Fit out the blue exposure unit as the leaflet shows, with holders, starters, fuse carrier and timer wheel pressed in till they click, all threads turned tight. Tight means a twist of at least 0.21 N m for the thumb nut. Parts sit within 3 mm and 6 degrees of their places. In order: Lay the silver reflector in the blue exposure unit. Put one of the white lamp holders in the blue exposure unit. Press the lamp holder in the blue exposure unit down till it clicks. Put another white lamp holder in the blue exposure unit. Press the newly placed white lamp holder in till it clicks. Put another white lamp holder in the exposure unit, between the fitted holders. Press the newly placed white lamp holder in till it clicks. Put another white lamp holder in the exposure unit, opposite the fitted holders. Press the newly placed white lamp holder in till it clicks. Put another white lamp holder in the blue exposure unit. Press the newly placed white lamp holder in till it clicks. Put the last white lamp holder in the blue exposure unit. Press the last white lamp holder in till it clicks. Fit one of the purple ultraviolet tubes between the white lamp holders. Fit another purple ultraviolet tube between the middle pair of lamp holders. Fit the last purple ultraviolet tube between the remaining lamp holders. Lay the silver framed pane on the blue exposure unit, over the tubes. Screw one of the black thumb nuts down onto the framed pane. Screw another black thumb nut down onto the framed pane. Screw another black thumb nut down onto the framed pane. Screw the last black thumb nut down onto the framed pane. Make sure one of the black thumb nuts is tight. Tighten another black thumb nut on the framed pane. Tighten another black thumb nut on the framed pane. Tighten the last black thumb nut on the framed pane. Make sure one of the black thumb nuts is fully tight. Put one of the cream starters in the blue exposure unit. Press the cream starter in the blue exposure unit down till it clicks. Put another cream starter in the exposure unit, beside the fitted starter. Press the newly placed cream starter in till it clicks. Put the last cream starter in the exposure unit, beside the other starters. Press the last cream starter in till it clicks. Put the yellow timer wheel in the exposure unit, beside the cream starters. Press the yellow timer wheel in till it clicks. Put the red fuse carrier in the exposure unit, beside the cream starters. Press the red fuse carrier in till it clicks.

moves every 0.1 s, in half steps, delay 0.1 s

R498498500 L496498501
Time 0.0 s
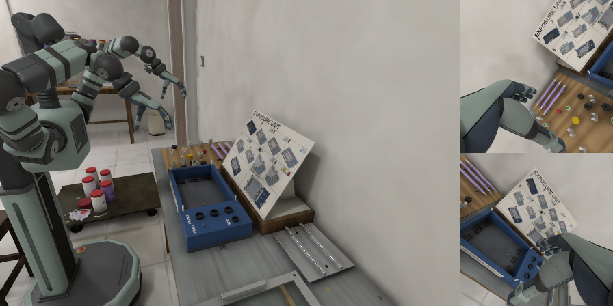C524 R440560432501600500597499524081t513490603i518589604m503590605r489590602e380525374 L438555524501600500403501476081t513510603i518411604m503411605r489410602e355514548

R496494501 L498494500
R496484501e502484501 L498484500e502486500
R498468500e502468500 L496470501e502470501
R498456500e502458501 L496456501e502460500
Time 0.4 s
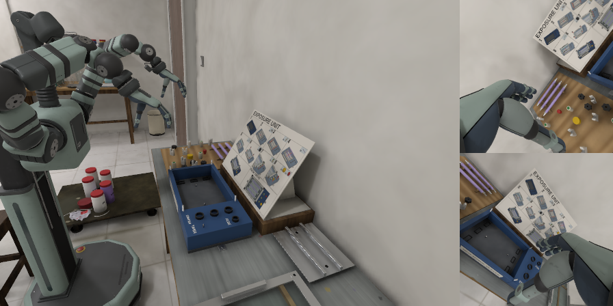C524 R440557432501600500597499524081t513490603i518589604m503590605r489590602e380524374 L438552524501600500403501476081t513510603i518411604m503411605r489410602e355512547

R496448501e499454504 L497448503e501458496
R497448503e499454504 L499448502e501456496
R496454501e501456504 L498454500e501458498
R498458500e502460501 L498460500e502460500
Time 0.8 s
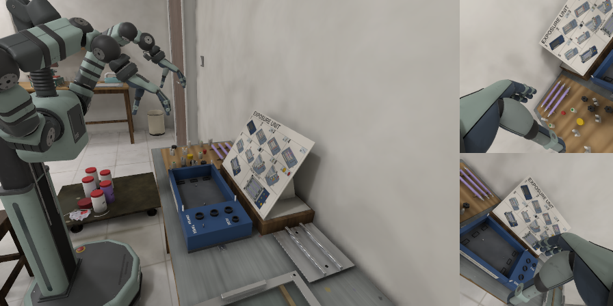C524 R440546432501600501597499524081t513490603i518589604m503590605r489590602e379514374 L438541524501600500403501476081t513510603i518411604m503411605r489410602e355503547

R498460500e502460501 L496462501e502462501
R498460500e502460501 L496460501e502462501
R497458503e502460501 L496458501e502460500
R497458503e502460501 L496458501e502460500
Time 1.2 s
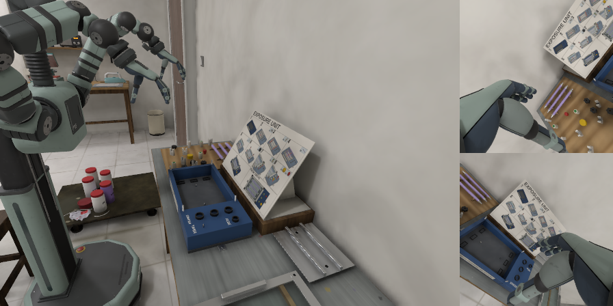C524 R440537432501600501597499524081t513490603i518589604m503590605r489590602e379505374 L438533524501600500403501476081t513510603i518411604m503411605r489410602e355494547

R496464501e504462499 L498464500e502462501
R498474500e505466497 L498474500e504464507
R498488500 L499488502
hold
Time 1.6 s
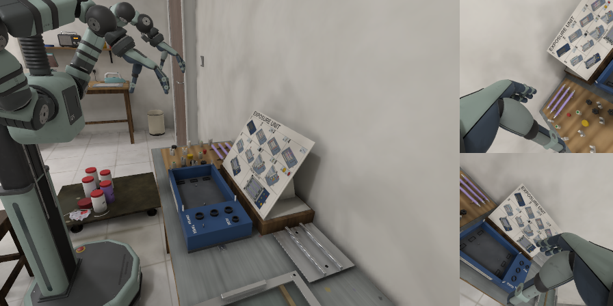C524 R440531432501600500597499524081t513490603i518589604m503590605r489590602e380496374 L438526524501600500403501476081t513510603i518411604m503411605r489410602e355485548

hold
L496496501
R496496501
hold
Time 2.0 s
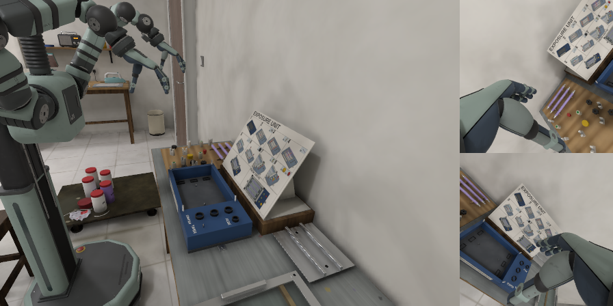C524 R440531432501600501597499524081t513490603i518589604m503590605r489590602e380496374 L438526524501600500403501476081t513510603i518411604m503411605r489410602e355485548

B502495504
B505486511
B508475520
B512466528
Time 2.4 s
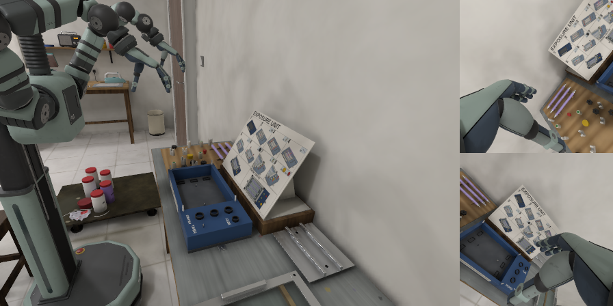C524 R442530432501600500596499527081t513490603i518589604m503590605r489590602e383496372 L438526525501600500404501474081t513510603i518411604m503411605r489410602e355485546

B516458534
B518451540
B520446544
B521443547
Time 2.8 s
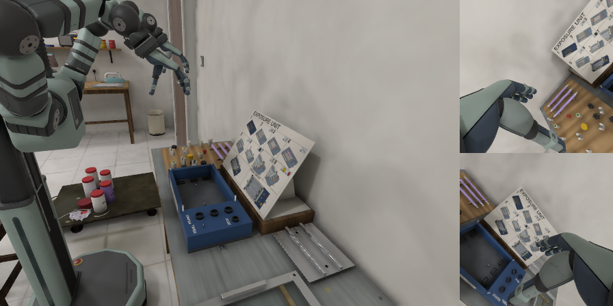C524 R458531428501600501593499537081t513490603i518589604m503590605r489590602e403496364 L444526519501600500407501463081t513510603i518411604m503411605r489410602e358485533

B521443547
B521445545
B520448542
B518452539
